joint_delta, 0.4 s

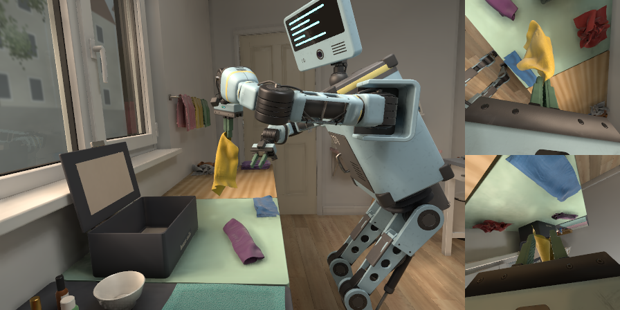R joints 92 60 -81 130 66 -33 9, 446 -93 167, 35 74 -57, -91 43 1, 30. L joints 121 26 -71 88 94 -100 -65, 541 90 322, 7 -17 -98, 77 -61 17, 3. Torso joints 410. Base. Camera 396 1146 389, 12 -98 -14, -99 -12 -5

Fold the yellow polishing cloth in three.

L500500500500500500499500 B500500500
